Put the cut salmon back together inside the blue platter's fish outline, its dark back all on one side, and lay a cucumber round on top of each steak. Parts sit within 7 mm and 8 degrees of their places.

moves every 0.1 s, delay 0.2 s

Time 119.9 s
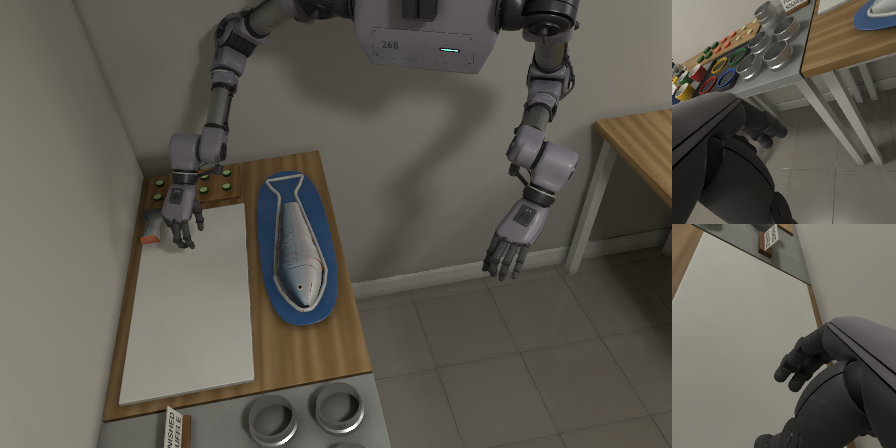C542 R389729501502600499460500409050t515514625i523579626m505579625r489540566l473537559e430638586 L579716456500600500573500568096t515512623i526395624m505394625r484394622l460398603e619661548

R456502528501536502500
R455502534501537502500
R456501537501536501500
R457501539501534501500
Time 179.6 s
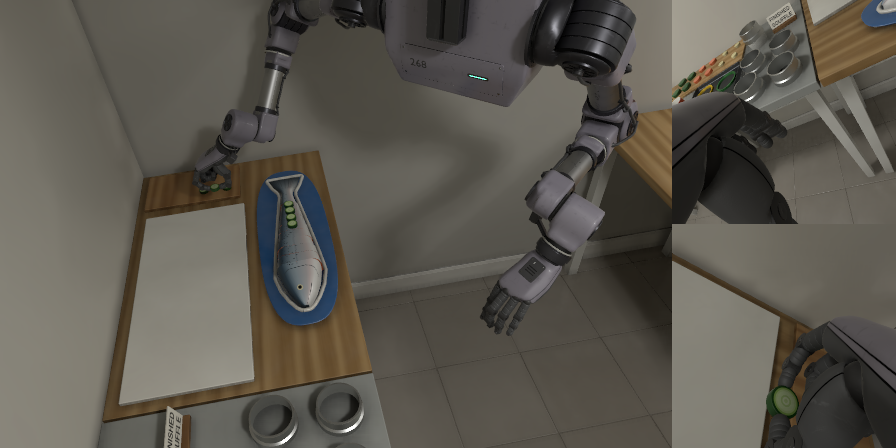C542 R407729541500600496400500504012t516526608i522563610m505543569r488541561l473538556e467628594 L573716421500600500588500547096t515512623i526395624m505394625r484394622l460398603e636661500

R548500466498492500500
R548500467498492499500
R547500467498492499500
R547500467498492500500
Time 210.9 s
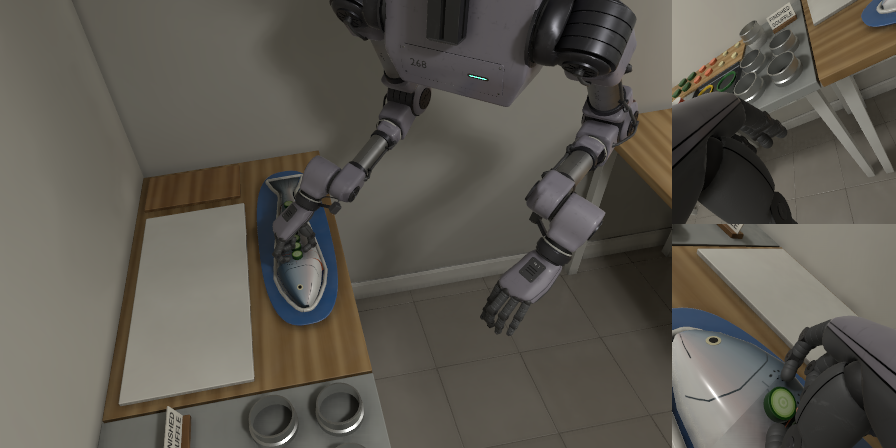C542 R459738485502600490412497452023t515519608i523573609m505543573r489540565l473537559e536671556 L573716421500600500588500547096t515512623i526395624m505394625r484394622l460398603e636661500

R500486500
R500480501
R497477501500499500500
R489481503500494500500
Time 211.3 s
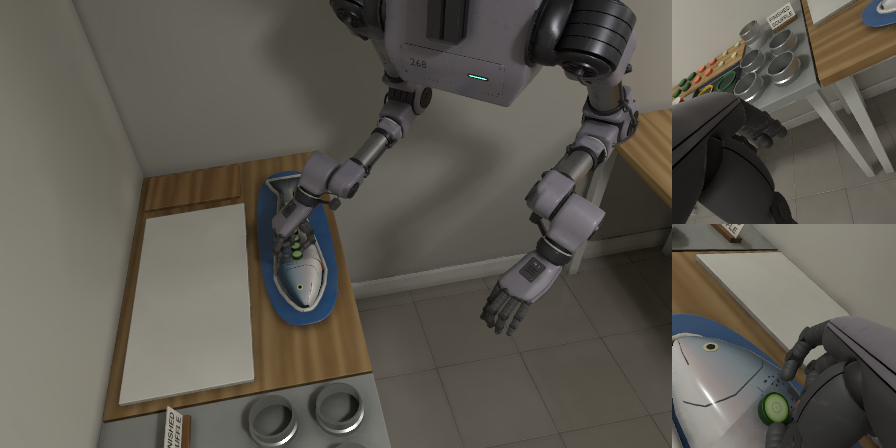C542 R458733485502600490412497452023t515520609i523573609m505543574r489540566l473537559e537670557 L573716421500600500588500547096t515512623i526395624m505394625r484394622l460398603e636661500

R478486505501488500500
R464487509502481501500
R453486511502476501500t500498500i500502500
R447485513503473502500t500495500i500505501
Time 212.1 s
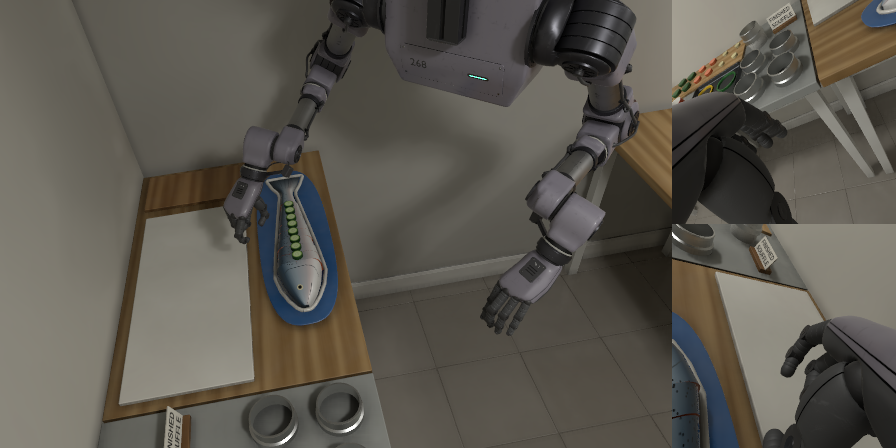C542 R428720493503600497452499412036t515512614i524582616m505543574r489540566l473537559e476650584 L573716421500600500588500547096t515512623i526395624m505394625r484394622l460398603e636661499

R460488509501479502500t500492505i500506504
R474492506501486501500t500490502i501510502
R486495503500493501500t500489500i501511501
R496499501t500490499i501511499
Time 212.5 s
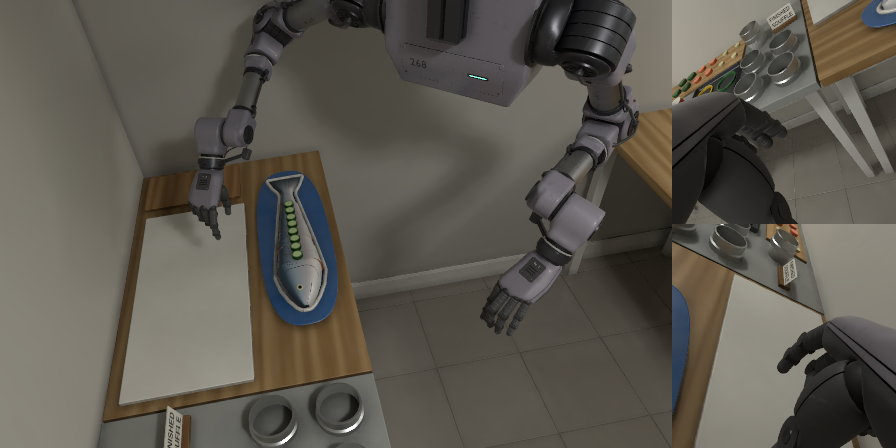C542 R411715497500600499481500402055t515499624i525594626m505543574r489540566l473537559e452629582 L573716421500600500588500547096t515512623i526395624m505394625r484394622l460398603e636661499

R499500501500499500500t500493499
hold
hold
hold
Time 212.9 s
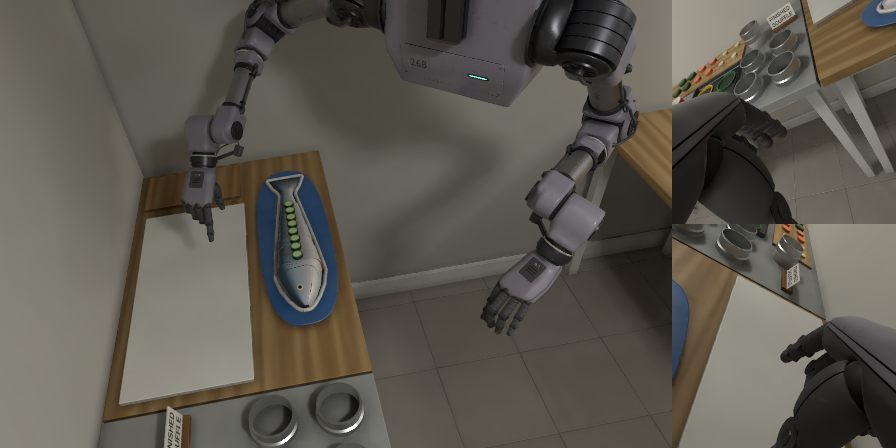C542 R410715497500600499483499401071t515488623i526605625m505543574r489540566l473537559e450627582 L573716421500600500588500547096t515512623i526395624m505394625r484394622l460398603e636661500

hold
hold
hold
hold
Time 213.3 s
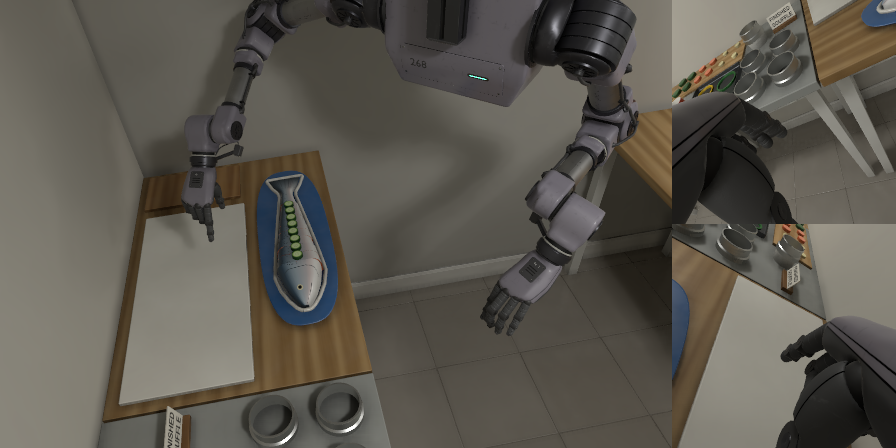C542 R410715497500600499483499401071t515488623i526605625m505543574r489540566l473537559e450627582 L573716421500600500588500547096t515512623i526395624m505394625r484394622l460398603e636661500

hold
hold
hold
hold
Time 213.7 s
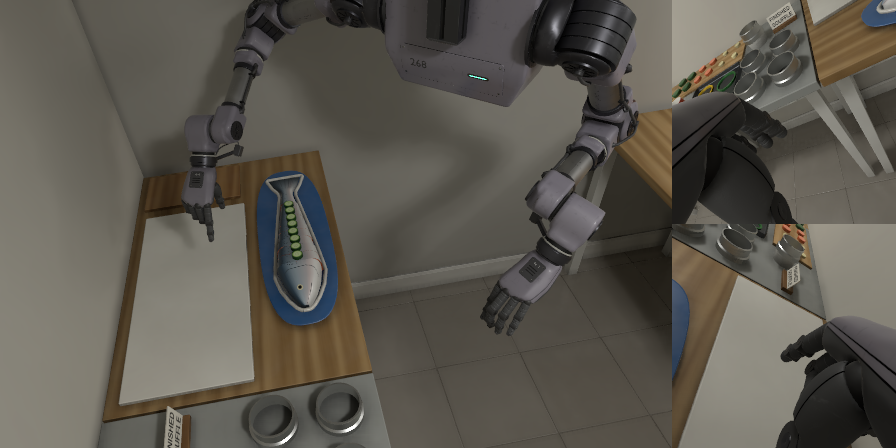C542 R410715497500600499483499401071t515488623i526605625m505543574r489540566l473537559e450627582 L573716421500600500588500547096t515512623i526395624m505394625r484394622l460398603e636661500

done
